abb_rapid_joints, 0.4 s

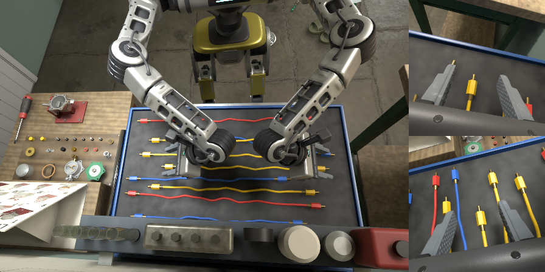R joints 104 9 -119 66 87 -112 -37, 521 -209 61, -7 -74 -67, -100 9 0, 59. L joints 101 10 -115 62 75 -109 -49, 558 212 60, 6 74 -67, 100 -9 0, 59. Torso joints 427. Base. Camera 735 -30 748, -38 -10 -92, 4 99 -12
T_ROB_R: MoveAbsJ [103.7,9.0,-119.4,65.5,86.9,-111.6,-36.9], vmax, fine, tool0;
T_ROB_R: g_MoveTo 59.5;
T_ROB_L: MoveAbsJ [100.5,9.5,-114.7,62.4,75.3,-108.7,-48.6], vmax, fine, tool0;
T_ROB_L: g_MoveTo 59.5;
Set_torso [427.2];
Set_base [0.0,0.0,0.0];

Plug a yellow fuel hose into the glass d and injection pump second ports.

T_ROB_R: MoveAbsJ [100.7,9.4,-120.1,65.7,85.1,-109.3,-35.7], vmax, fine, tool0;
T_ROB_R: g_MoveTo 21.5;
T_ROB_L: MoveAbsJ [97.2,8.7,-115.1,61.4,73.9,-107.0,-47.0], vmax, fine, tool0;
T_ROB_L: g_MoveTo 21.5;
